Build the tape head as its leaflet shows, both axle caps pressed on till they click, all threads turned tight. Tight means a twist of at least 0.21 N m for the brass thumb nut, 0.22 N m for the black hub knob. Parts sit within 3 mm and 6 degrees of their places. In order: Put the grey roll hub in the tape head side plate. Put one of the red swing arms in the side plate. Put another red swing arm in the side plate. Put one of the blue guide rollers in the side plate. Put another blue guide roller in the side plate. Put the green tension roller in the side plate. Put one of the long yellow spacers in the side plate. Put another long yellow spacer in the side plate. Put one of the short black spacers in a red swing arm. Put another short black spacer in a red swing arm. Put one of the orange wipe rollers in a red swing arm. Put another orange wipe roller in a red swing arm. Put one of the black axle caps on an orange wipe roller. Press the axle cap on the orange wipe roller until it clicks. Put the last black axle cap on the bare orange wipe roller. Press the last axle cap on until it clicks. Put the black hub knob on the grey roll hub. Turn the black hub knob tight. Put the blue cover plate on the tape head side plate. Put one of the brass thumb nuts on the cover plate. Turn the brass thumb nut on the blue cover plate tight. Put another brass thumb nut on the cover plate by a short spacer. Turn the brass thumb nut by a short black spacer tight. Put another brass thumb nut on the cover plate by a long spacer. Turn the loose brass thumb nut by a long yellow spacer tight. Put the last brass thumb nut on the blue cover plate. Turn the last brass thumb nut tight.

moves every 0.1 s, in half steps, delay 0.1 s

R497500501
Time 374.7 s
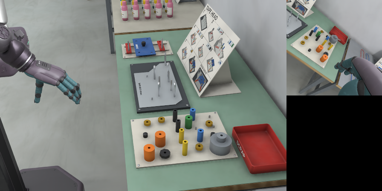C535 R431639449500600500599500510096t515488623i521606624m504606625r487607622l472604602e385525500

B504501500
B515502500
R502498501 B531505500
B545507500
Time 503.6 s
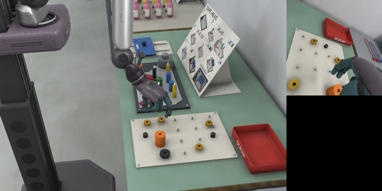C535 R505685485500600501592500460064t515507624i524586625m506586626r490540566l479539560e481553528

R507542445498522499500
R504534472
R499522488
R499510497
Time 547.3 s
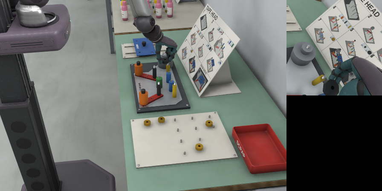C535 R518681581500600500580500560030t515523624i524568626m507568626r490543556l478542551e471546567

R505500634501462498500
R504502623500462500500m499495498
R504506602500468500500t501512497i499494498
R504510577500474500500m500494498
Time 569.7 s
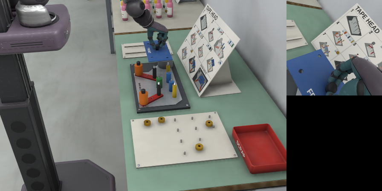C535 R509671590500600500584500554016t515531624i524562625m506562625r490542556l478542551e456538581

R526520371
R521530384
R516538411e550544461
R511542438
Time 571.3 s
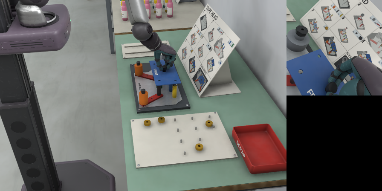C535 R515683563500600501585499553016t514531624i524562625m506562625r490542556l478542551e473549565

R496510498
R496512498
R498512499
R498512499
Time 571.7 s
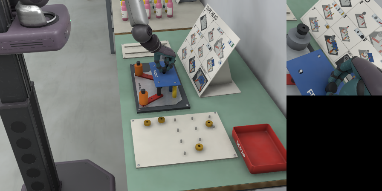C535 R515685563500600501585500553016t514531624i524562625m506562625r490542556l478542551e474551566

R499512497
R499510497
hold
hold
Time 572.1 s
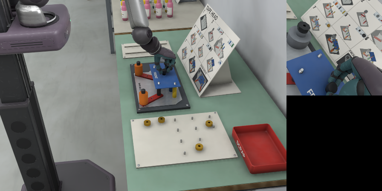C535 R515687563500600502585499553016t514531624i524562625m506562624r490542556l478542551e475553566

hold
R498498499502502501500
R498494499
hold
R497496496
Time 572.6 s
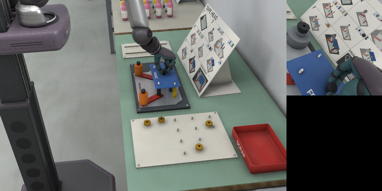C535 R515687564499600502585499553016t514531624i524562625m506562624r490542556l478542551e475553566

R497500496
R497504496
hold
hold
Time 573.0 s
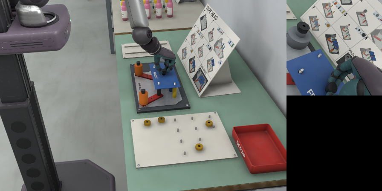C535 R515687563499600502585499553016t514531624i524562625m506562625r490542556l478542551e475553566

hold
Rt501509498i500495499m500496499
Rt500499500i500499500m500499500
R498498499t500498500i500502500m500502500
R498496499t500496500i499504500m500504500
R497480496500506500500t500490500i500511500m500511500r500499502l500499501
R501464489500514500500t501482500i500518500m500519500r500497503l500498504
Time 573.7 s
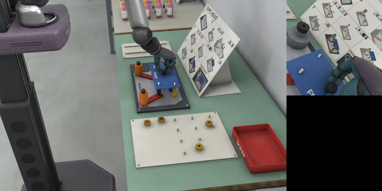C535 R515687564499600502585499553023t514528624i524565625m506565625r490542556l478542551e475553566

R509458462500524500500t501486500m500514500r500498506l500499503
R517468430500530500500i500508500r500499504l501499505e497476476
R526484396499534502500t500498500r500500503l501499504
R531496380500534500500r500500502l501499504
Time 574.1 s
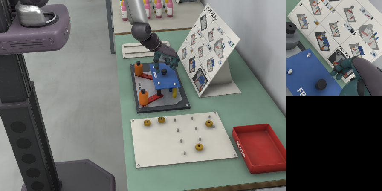C535 R517681557500600502591500540054t515512624i524581625m506581625r490540562l478540556e473548564

R534504370500534500500r500500502l500500502
R532510369500536500500r500500502l500500502
R532514369497536501500r500500502l500500501e527526442
R533518372497536501500r500500502e526530444
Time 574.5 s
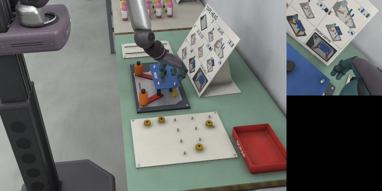C535 R523682536499600502598500521054t515512624i524581625m506581625r490540564l478539559e477549553

R533518372498534499500e524532443
R533520372498536499500e523534435
R533522372498536499500e521536436
R533524372498536499500e518538433
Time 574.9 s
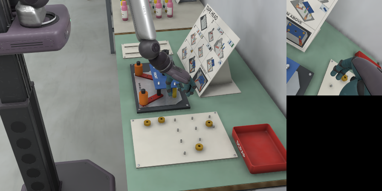C535 R529686514500600501600500500054t515512624i524581625m506581625r490540566l478539560e481554543

R533526375498534499500e516540432
R532528374498534499500e514542428
R533528375498534499500e510544426
R531532376498536499500e508548427
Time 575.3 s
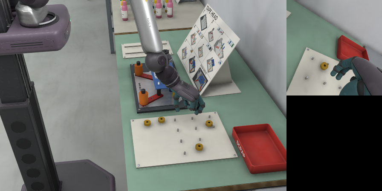C535 R534690493500600501598501480054t515512624i524581625m506581625r490540566l478539560e484560531

R530532382498536499500e504550429
R528534390498536499500e502554433
R523534408498530499500e499550443
R518534428498524499500e500550454
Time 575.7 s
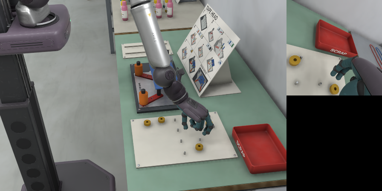C535 R540696473500600501592501460054t515512624i524581626m506581625r490540566l478539560e485568518

R511528454e500540470
R505522478e503532490
R501512494500502500500e504520502
R498506499e503512506
